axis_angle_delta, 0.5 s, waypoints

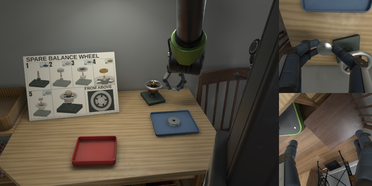R 566 -21 119, 0 0 -100, 100 0 0, 126, tips 0 -75 146, 12 74 147, -12 74 147. L 583 319 108, -1 0 -100, -41 91 0, 26, tips 0 21 144, 12 -22 146, -12 -22 146. Base. Camera -331 151 640, 79 31 -53, 37 -93 2

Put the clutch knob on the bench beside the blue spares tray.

right position: 0.0 0.0 0.0
left position: -0.3 -3.0 -7.9; rotation: -0.01 -0.03 -1.00 16.5; gripper: 1.1; thumb: 0.0 -2.8 -1.3; index: 0.0 2.4 -1.0; middle: 0.0 2.5 -1.0
base: 0.0 0.0 0.0
